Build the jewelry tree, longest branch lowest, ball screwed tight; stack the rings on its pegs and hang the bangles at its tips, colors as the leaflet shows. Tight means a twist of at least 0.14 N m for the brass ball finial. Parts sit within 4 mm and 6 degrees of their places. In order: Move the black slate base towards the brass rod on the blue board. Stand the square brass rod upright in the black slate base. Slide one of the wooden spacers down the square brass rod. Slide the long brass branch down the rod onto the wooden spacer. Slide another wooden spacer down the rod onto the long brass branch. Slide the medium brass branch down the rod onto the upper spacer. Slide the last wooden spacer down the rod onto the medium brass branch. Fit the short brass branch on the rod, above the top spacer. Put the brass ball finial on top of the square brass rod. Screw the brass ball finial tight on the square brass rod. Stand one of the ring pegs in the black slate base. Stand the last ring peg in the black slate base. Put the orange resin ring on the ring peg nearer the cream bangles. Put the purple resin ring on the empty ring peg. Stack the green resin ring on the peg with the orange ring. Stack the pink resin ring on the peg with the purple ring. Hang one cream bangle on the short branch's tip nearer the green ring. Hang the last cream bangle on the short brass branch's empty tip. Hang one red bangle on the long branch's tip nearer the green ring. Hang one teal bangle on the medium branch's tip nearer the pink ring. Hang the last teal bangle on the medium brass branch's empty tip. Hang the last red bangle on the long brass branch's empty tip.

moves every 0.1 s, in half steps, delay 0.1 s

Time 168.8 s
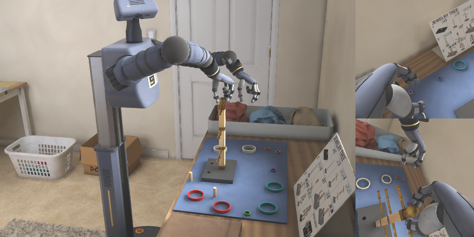C520 R541630651500600499582501557027t515525624i523567625m506567625r490540566l479539559e494560566 L576644691490596472406500533038t515479625i524427626m506427625r490460566l478461560e523616785

Rt501500500i500499500m500496500
R499504502502510501500t500502499i500498499m500499499
R497504500501528498500t501510497i500495498m500497498r500500498l500500499
R498504499500546500500t501516496i499493498m500496498r500500497l500500497
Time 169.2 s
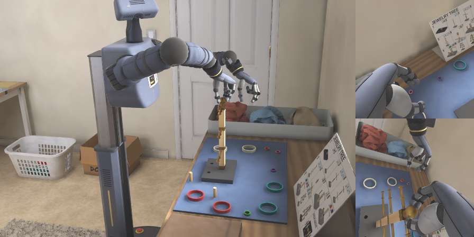C520 R542630651500600500579500561025t515525624i524566625m506565625r490540566l479539559e493561564 L576644691490596472406500533038t515479625i524427626m506427625r490460566l478461560e523616785

R500502500500560500500m500495499l501500497
R499502502500564500500i499493498m499494498r500500497e520470543
R500502503500566500500t503515496i499491498m499492498r500500497l501501497
R502502501500566500500t503516496m499492497
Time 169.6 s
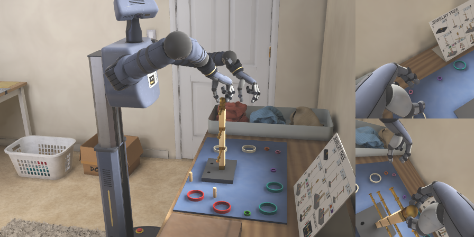C520 R542630651500600500598500522023t514528624i524565625m506565625r490540563l479539556e496557570 L576644691490596472406500533038t515479625i524427626m506427625r490460566l478461560e523616785

R500502500500564500500t503517495r500500497l500500498e525474559
R500504500500564500500t503518495i498491497r500500497l500500498
R500504500499566502500l500500498
R499502502499566502500t504518495r500501498e522484564
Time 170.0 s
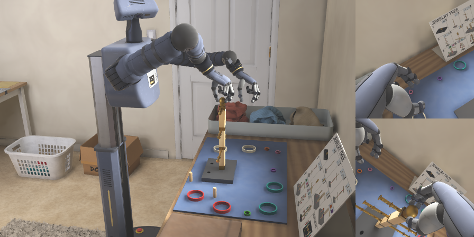C520 R542630651500600500596500473022t513528624i524565625m506564625r490540559l479540553e502552582 L576644691490596472406500533038t515479625i524427626m506427625r490460566l478461560e523616785

R500502500500564500500
R500502500498564499500t507518495m500492497r500501498l500501499
R500504500500566500500
R498504499500566500500e515498549
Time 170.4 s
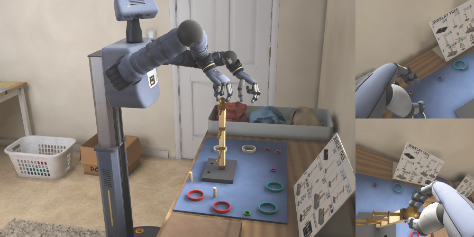C520 R542630651500600500572500430021t511528624i524564625m506565625r491541557l479540552e507551595 L576644691490596472406500533038t515479625i524427626m506427625r490460566l478461560e523616785

R498504499499556502500t509517495r499501499l500501499
R500504500499532502500
Rt511517495r499502499
hold
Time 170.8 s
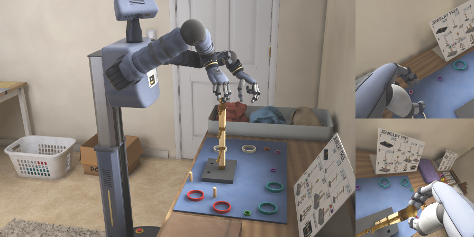C520 R541629651500600499545499411019t510529623i524564625m506563624r490542556l478541551e510552603 L576644691490595472406500533038t515479625i524427626m506427625r490460566l478461560e523616785

hold
Rt508511498i498494499m500496499
Rt502503500i500499500m500499500
Rt500499500i500501500m500501500r500499500
Rt500498500i500502500m500503500
Rt500497500i500503500m500504500
Rt501495500i500505500m500506500r500500501l500500501
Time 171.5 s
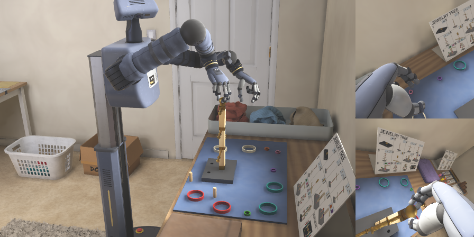C520 R541629651500600499545499411023t509527624i524566625m506564624r490542556l478542551e510552604 L576644691490596472406500533038t515479625i524427626m506427625r490460566l478461560e523616785

Rt504491500i500509500m500508501r500498503l500499503
Rt504493500i499507500m500507501r500499505l501497504
Rt504496500l501498505
Rr500500503l500499503
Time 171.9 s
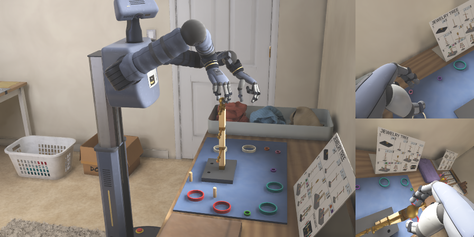C520 R542630651500600500545500411039t513519624i524574625m506573625r490540559l478540553e510552604 L576644691490596472406500533038t515479625i524427626m506427625r490460566l478461560e523616785

Rr500501504l500500502
Rl500500502
Rr500500502
Rr500500502l501500502
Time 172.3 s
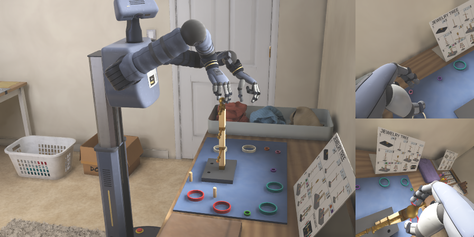C520 R542630651500600500545500411041t515518624i523575625m506574625r490541564l478539557e510552603 L576644691490596472406500533038t515479625i524427626m506427625r490460566l478461560e523616785

hold
R498496499r500500501l501500502 L494496498501502498500t500495500i500505500m500505500
R498478496r500499501l500500501 L480476497508508496500t500495499i499504499m500502499r500500499l501500499
R496458485503494500500 L461452495513514492500t500499500m500501500r500501500l501500500
R489448462505484496500 L440434487517518488500t500498500i500503500m500501500r500501500
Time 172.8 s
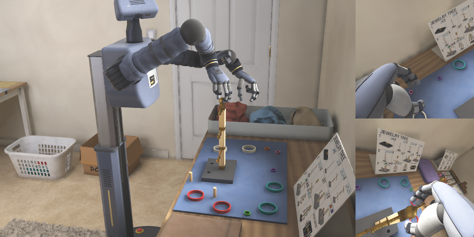C520 R542627651500600500545500411041t515518624i523575625m506574625r490541566l479539560e509551603 L574642691491596475407501536031t515476624i524430626m506430625r490460566l479461560e523615784

R482446438506478495500 L426428479521520486500t500495499i500504500m500503500r500500499l500500499
R478448426506472495500 L419432468521520489500t499500500i500499500m500499500r500499500l499500500
R479454421509470494500e419486388 L415442460520518490500t499500500i500499500m500501500l500500501
R481458423509470494500 L414452455517516490500r500500501l500500501
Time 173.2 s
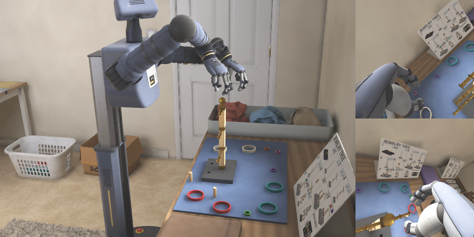C520 R539615640503600504559502419041t515518624i523575625m506574625r490540566l479539560e499546585 L559627688498599489413503549026t515473624i524433625m506431625r490460565l479461559e529609780

R481460426506470495500 L411464448514516491500
R482464434506474495500 L411474442513514492500e560450405
R484472445505480496500 L410484437511510496500e553422400
R489478459504484498500 L412496434508508496500
